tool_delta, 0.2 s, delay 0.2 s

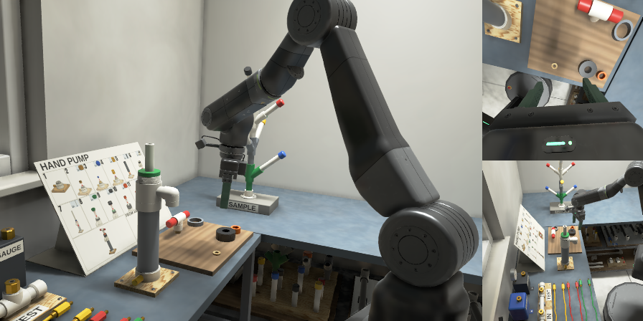R -26 312 1001, -8 100 -1, 1 1 100, 79. Base. Camera 476, 1 20 98, 100 -6 0

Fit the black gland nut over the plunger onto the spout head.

R488567562500491490500 B500500500
